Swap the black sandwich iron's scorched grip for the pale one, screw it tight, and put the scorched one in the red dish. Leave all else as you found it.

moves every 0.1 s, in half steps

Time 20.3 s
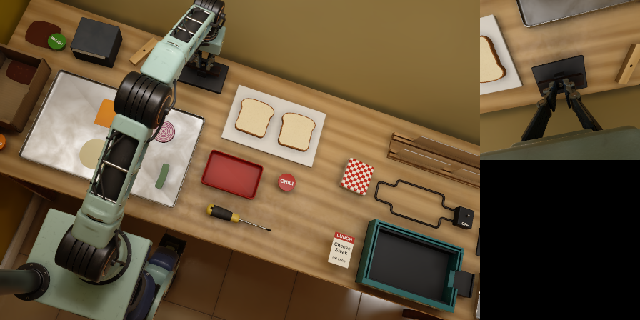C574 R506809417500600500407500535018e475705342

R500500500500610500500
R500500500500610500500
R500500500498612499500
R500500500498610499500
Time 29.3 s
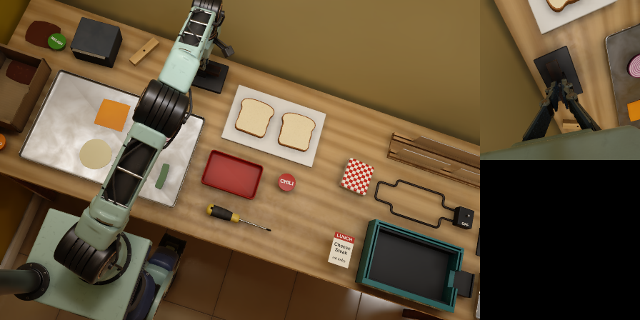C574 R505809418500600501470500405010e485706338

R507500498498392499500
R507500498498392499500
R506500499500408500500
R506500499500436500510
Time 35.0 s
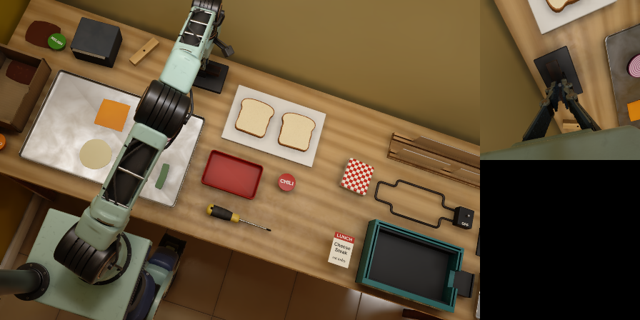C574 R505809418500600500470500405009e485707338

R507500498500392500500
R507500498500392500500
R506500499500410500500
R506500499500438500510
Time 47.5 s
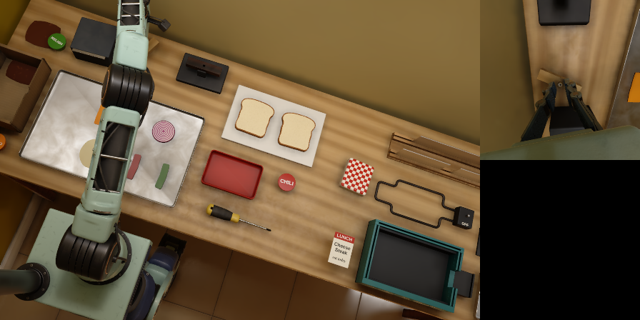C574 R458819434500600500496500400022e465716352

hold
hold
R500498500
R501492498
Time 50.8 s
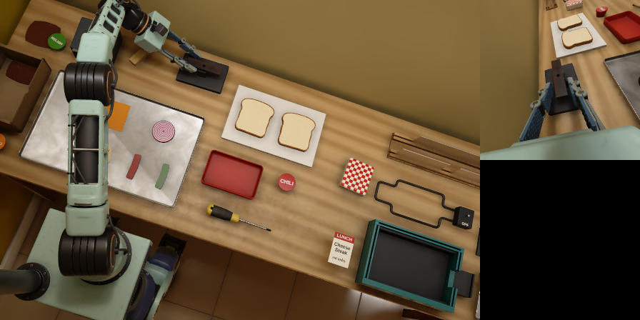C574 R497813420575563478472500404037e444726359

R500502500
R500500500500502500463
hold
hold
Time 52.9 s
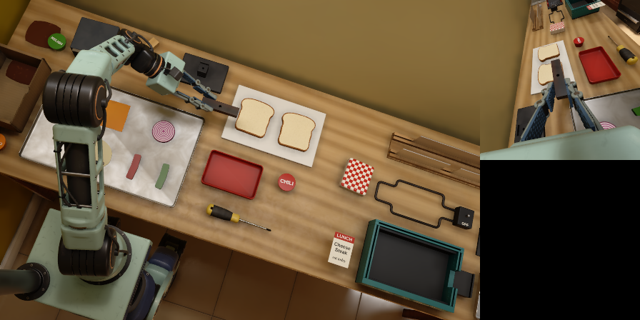C574 R509796377574563478471501404025e448687333

R532526386500504500500
R531534388
R529546394
R526554400
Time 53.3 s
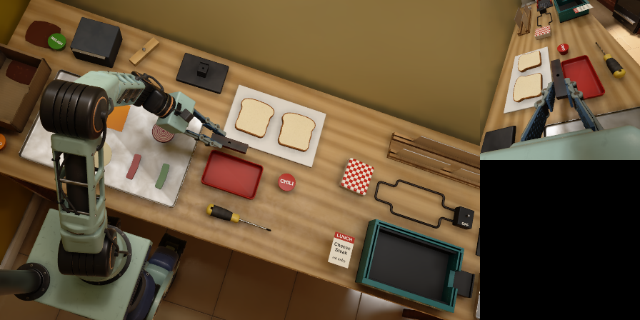C574 R517803352574563477470501405025e450683328

R522558417
R515556442
R508540465499502502500
R503518487
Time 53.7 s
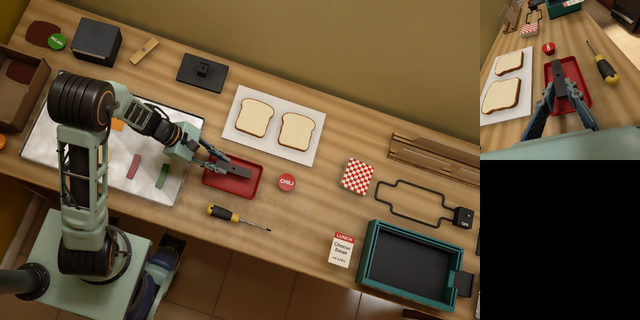C574 R520814338574563476469500405025e451687333

R501506496
hold
hold
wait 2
R500504500
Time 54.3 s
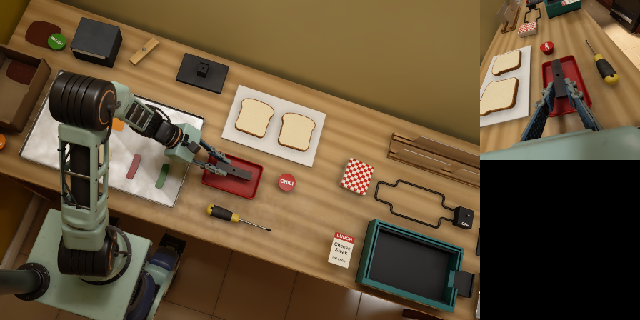C574 R521815338574563476469500405025e451688333

R498506499
R498508499500502500500
R496510499
R497510497500502500500
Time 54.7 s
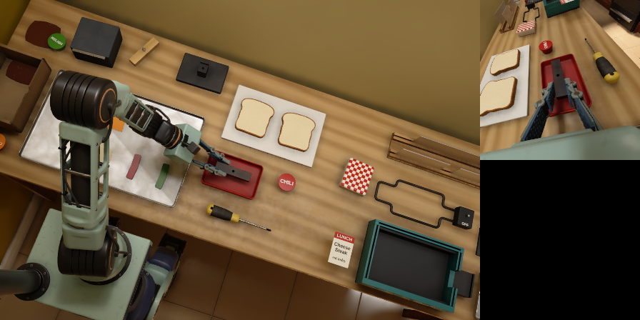C574 R520817337573563475468500405025e451689335

R497510497
R498510499500502500500
R500510500
R500510500
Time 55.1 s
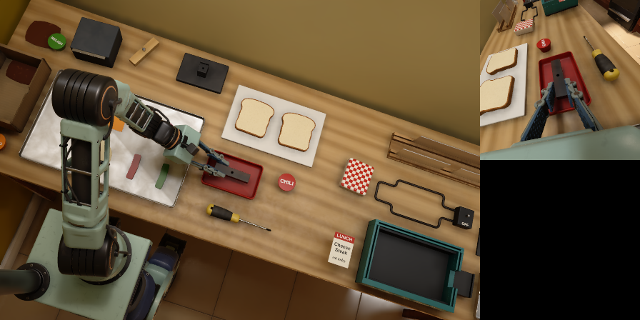C574 R520819337573563474467500406025e451691337

R500510500
R500510500
R500510500
R500510500
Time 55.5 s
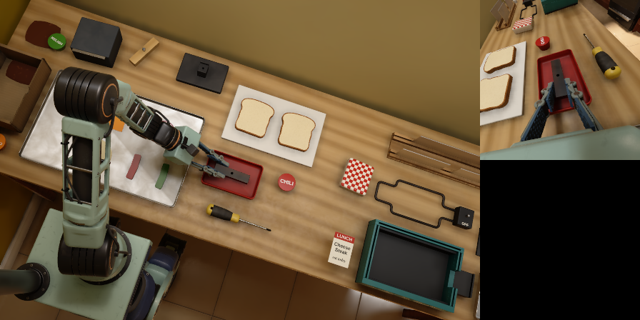C574 R520822337573563474467500406025e452693339

R500510500
R500510500
R500510500
R500500500500500500500
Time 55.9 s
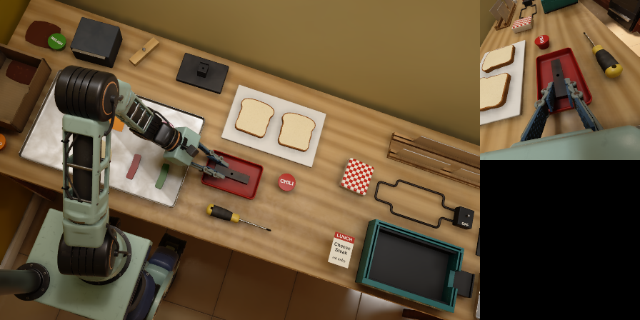C574 R520823337574563474467500406025e451694340

hold
hold
R500500500
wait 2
R500500500500500500513
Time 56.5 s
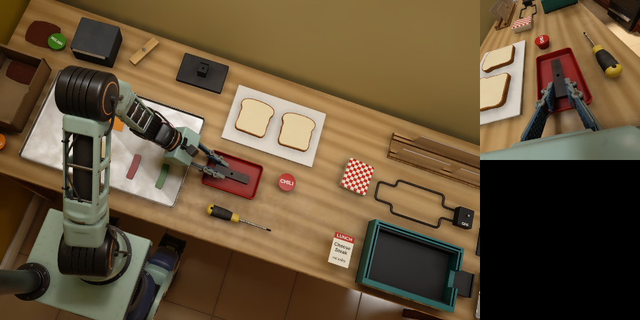C574 R520823337573563474467500406025e451694340

hold
hold
hold
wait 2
R500498500
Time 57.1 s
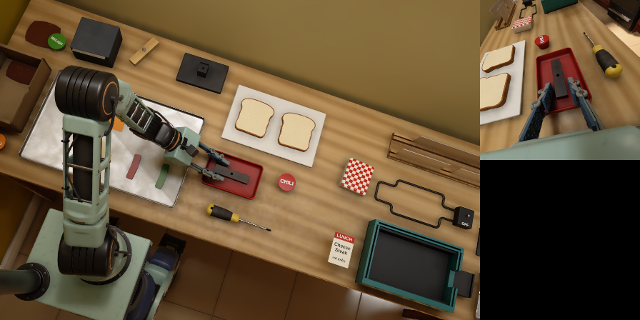C574 R520823337573563474467500406038e451694340

R500494500
R500482500
R497468503
R492452509500498503500
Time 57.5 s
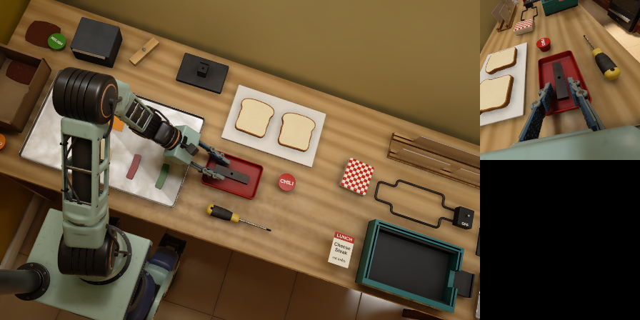C574 R520819337573563474467500406038e451691337

R485440521499496504503
R470438540496490507503
R453444563494484513500
R441454581495476519500
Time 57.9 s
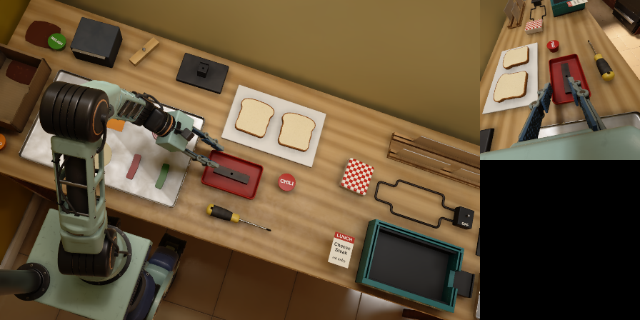C574 R513806346571567479474496403041e450680325

R432462591495470522500
R430472593495466522500
R430480593495464522500
R430486593496462520500
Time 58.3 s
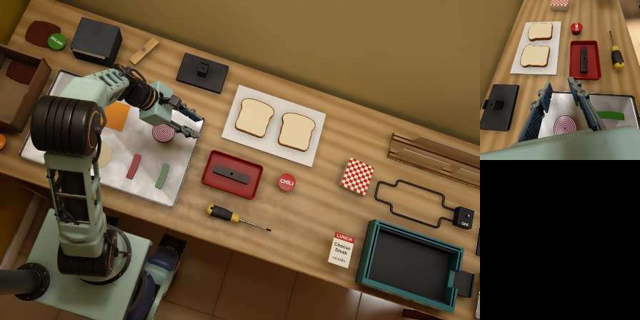C574 R498800365563577492500490401041e449676318

R427490598497460519500
R427494598499460517500
R429498595499460517500
R429504595501458514500
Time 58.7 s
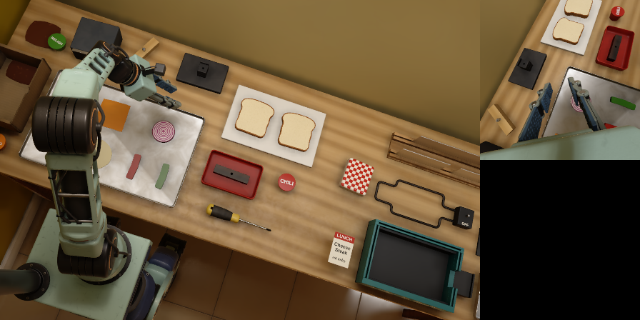C574 R481798386552585508531490405041e448676319

R428508596503456513500
R428512596504458511500
R433516590505462509500
R433528590506462508500
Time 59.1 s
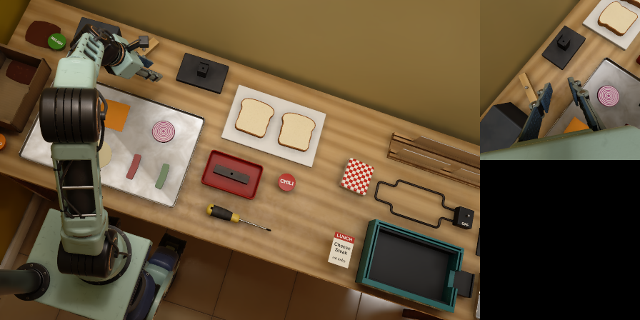C574 R466800407540589523559495419041e449681325

R433538587506464505500
R444544573507472504500
R458542554506482502500
R479528529
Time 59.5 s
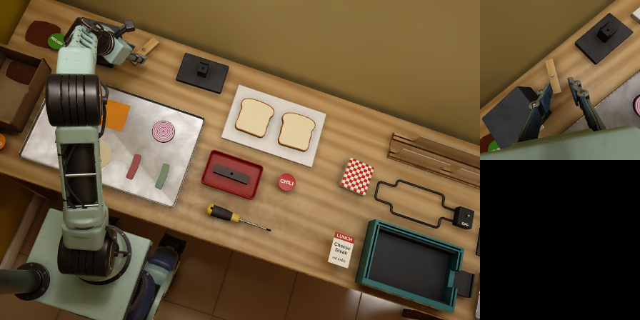C574 R453809422532589534574499433041e447688335

R491516514502496501500
hold
R500502500
hold
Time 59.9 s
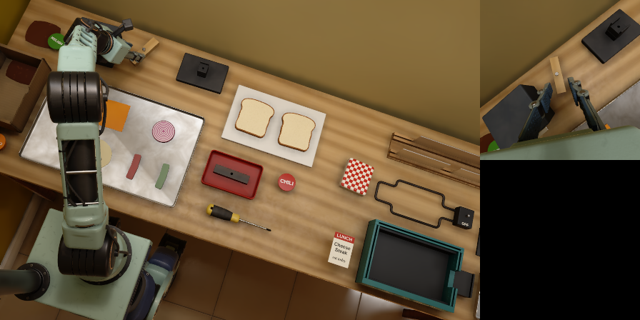C574 R452811424531589535575500434041e447690336

hold
hold
R503504500500500500497
R502510501
R502522504
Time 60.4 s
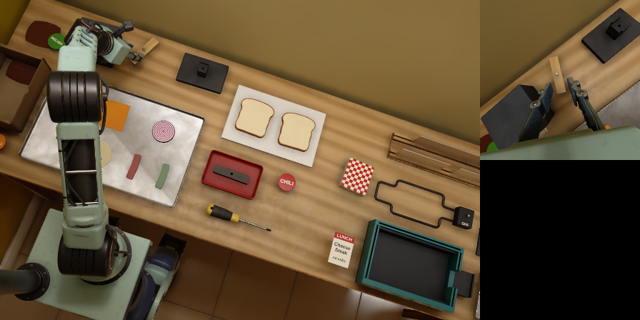C574 R452812424531589535575500434038e447691337

R502532507
R502540507
R502538507
R501532506501500498500
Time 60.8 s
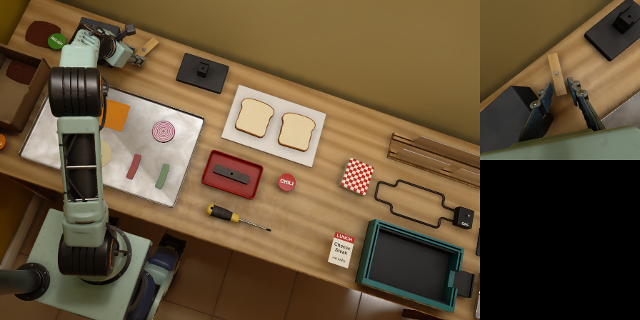C574 R453820426531589535575500434038e446695341

R502522504
R502512501
R500508500
hold
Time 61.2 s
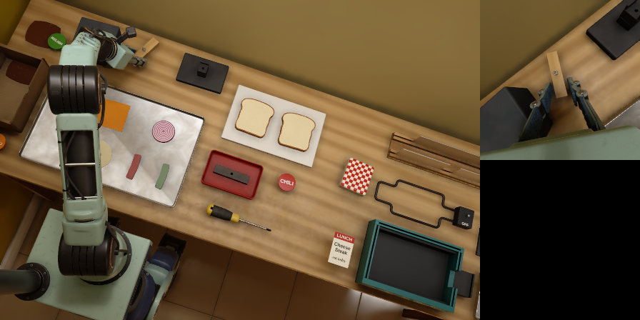C574 R453823426531588535575500434038e445697343

hold
hold
R503500500500500500462
hold
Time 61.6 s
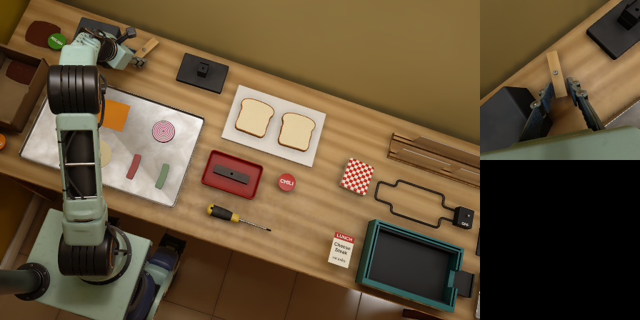C574 R453824426531588535575500434033e445697343

R500500500
hold
hold
hold
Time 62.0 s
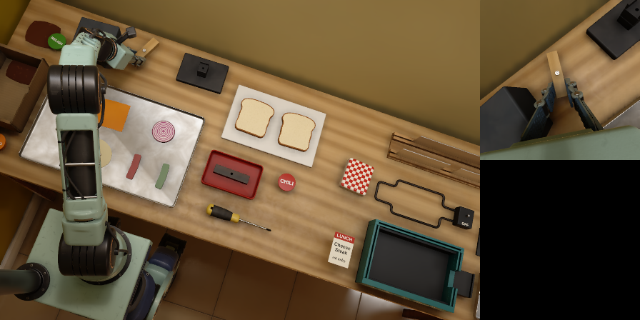C574 R453824426531588535575500434025e445697343

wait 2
R500496500
R500492500
R500480500
R503464500500502500500
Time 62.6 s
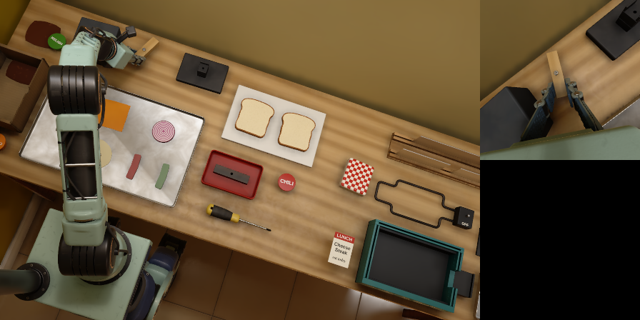C574 R453822426531588535575500434025e445696342

R511442499499508502500
R527430496497516503500
R553424492496534507500
R578430487496556507500
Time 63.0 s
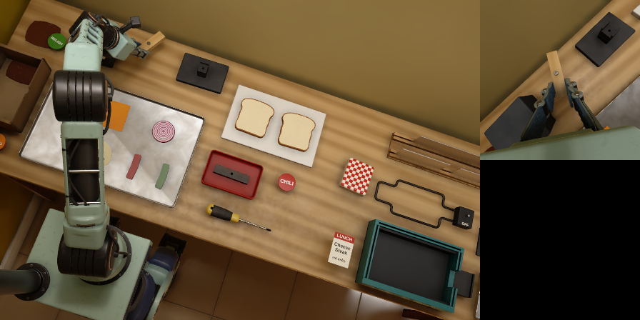C574 R459807425533590530565501424025e450691337

R598442485495574506500
R607462485495584503500
R612488484497588497500
R607510485499584492500
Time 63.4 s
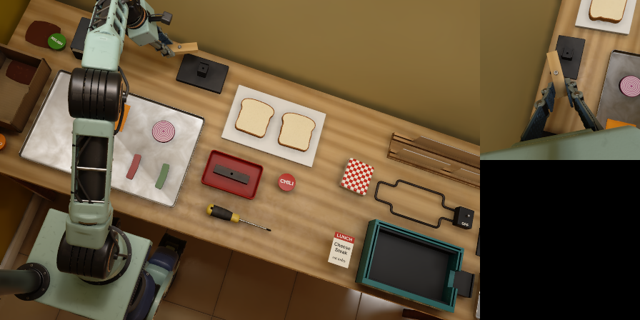C574 R482799422540591503510499401025e455696341

R588530488500568487500
R566540490502546488500
R538532492501524493500
R518516497500510497500
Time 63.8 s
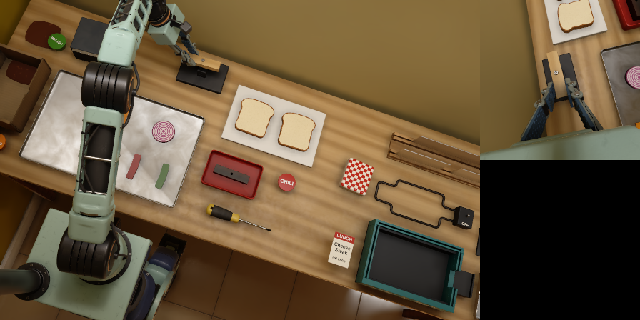C574 R497806420544589487472500404025e458708349

R504506501
hold
hold
hold
hold
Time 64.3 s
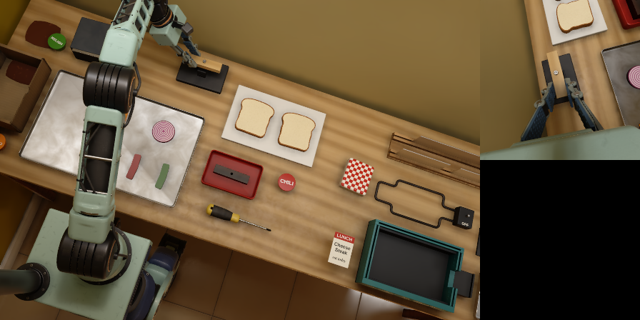C574 R497806420545588486471500404025e458709350

hold
R500502500
R500506500
R498510499
R498512499
